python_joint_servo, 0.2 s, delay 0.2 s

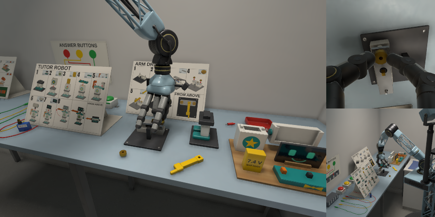R joints -25 46 -39 103 37 48 140, 715 -45 86, -4 -1 -100, -99 -13 4, 17, tips 0 -21 175, 30 124 158, 0 19 177, -30 124 157. Torso joints 492. Base. Camera 248 -341 369, 78 48 -41, 53 -85 0
arm.servo_j([-0.430, 0.795, -0.686, 1.792, 0.644, 0.834, 2.438])
arm.gripper.move(0.017)
arm.move_thumb(0.000, -0.021, 0.175)
arm.move_index(0.030, 0.124, 0.158)
arm.move_middle(0.000, 0.019, 0.177)
arm.move_ring(-0.030, 0.124, 0.157)
torso.move(0.492)
base.move(0.000, 0.000, 0.000)

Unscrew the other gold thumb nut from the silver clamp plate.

arm.servo_j([-0.320, 0.735, -0.504, 1.808, 0.451, 0.737, 1.778])
arm.gripper.move(0.002)
arm.move_thumb(0.000, -0.018, 0.174)
arm.move_index(0.030, 0.122, 0.160)
arm.move_middle(0.000, 0.012, 0.176)
arm.move_ring(-0.030, 0.121, 0.160)
